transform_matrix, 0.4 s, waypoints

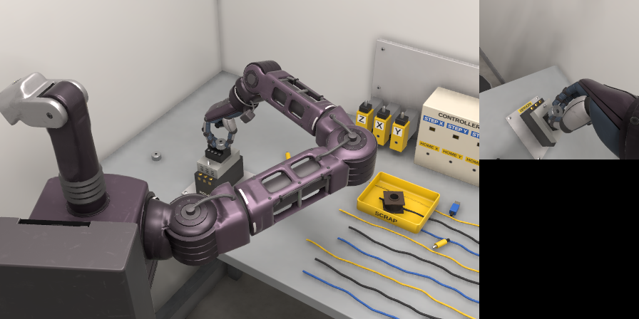R 448 -155 157, -1 -1 -100, 25 97 -1, 17, tips 13 25 104, 20 54 105, 5 55 105, -8 34 48, -18 34 44. Base. Camera -685 -349 1042, 77 11 -63, 10 -99 -4
matrix: -0.969 0.246 -0.007 0.448 0.246 0.969 -0.005 -0.155 0.005 -0.007 -1.000 0.157; gripper: 0.017; thumb: 0.013 0.025 0.104; index: 0.020 0.054 0.105; middle: 0.005 0.055 0.105; ring: -0.008 0.034 0.048; little: -0.018 0.034 0.044
base: 0.000 0.000 0.000

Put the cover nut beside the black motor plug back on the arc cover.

matrix: -0.983 0.184 -0.002 0.447 0.184 0.983 0.000 -0.123 0.002 0.000 -1.000 0.127; gripper: 0.003; thumb: 0.014 0.036 0.101; index: 0.019 0.048 0.103; middle: 0.005 0.050 0.103
